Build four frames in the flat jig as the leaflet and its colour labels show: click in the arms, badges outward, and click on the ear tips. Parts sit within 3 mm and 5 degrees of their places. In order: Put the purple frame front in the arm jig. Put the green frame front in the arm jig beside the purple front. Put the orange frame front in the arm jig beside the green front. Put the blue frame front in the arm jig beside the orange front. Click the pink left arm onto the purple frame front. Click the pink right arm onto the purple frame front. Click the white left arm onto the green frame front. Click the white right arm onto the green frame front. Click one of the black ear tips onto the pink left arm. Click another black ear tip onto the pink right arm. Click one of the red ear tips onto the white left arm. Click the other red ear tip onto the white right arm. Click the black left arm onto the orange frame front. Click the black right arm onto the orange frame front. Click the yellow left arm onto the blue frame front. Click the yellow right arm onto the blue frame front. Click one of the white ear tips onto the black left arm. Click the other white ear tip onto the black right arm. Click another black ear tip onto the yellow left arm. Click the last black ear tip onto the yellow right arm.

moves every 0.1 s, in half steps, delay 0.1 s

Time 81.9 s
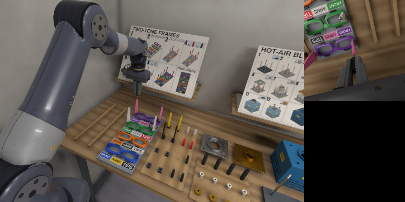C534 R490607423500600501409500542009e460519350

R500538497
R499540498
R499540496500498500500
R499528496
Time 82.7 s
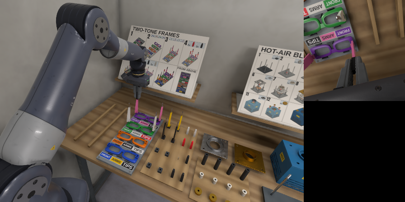C534 R490614423500600502409500542009e460520352

R499494496
hold
R499494498
hold
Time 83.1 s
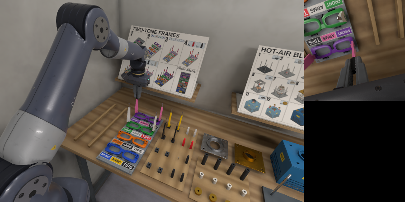C534 R490613422500600501409500542009e460520351

hold
R502502499
R502504499500500500513
hold
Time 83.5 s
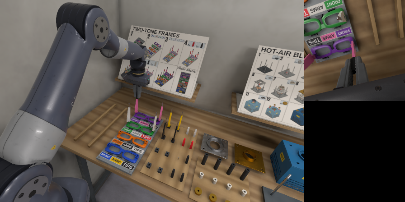C534 R490613423500600501409500542009e460520352

hold
hold
hold
hold
R499486498
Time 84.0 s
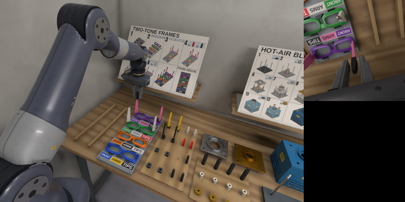C534 R490614423500600501409500542022e460520352

R499470498
R500448497502500499500
R503434495
R512442483
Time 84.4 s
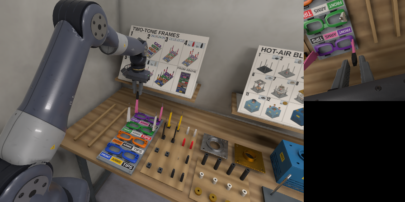C534 R490605422501600501409500542022e459518350

R524464467
R539488447
R552506428
R559516417
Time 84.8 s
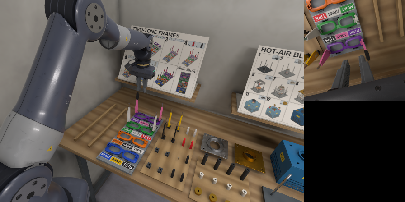C534 R497600414500600502409500542022e460513343

R562518415
R563518413
R563518413
R563518413497500500500
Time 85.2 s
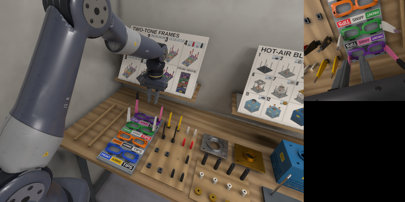C534 R509603398500600502409500542022e465509334

R560518416
R560518416
R562518415500500500500
R562518415
